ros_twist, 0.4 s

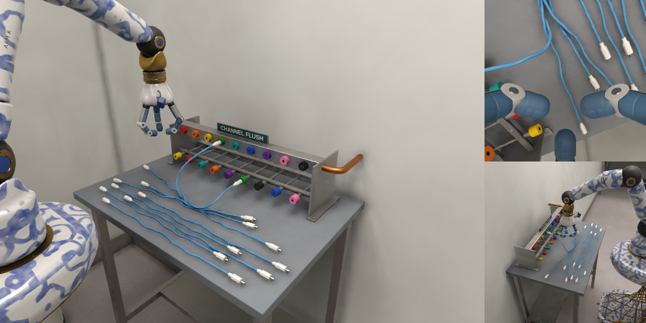R 509 102 197, 2 2 -100, -49 87 1, 28, tips 0 -22 132, 19 11 133, -19 11 133. Base. Camera -45 -648 511, 71 58 -41, 63 -78 0

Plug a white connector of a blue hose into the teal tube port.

twist: {linear: {x: -0.033, y: 0.110, z: -0.022}, angular: {x: -0.01, y: -0.01, z: 0.71}}
gripper: {position: 0.029}
thumb: {thumb_x: 0.000, thumb_y: 0.000, thumb_z: 0.000}
index: {index_x: 0.000, index_y: 0.000, index_z: 0.000}
middle: {middle_x: 0.000, middle_y: 0.000, middle_z: 0.000}
cmd_vel: {linear: {x: 0.000, y: 0.000}, angular: {z: 0.000}}
